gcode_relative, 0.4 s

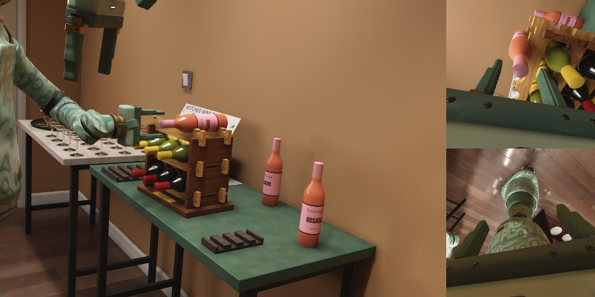R 277 -269 451, -9 12 -99, -48 -88 -7, 110. L 503 245 279, 93 36 1, 1 1 -100, 58. Base. Camera 238 -1062 495, 33 92 -20, 94 -32 9

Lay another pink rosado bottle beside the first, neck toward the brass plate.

T2 G91 G1 X4.3 Y60.5 Z13.2 A-4.7 B10.2 C0.9 S57.9
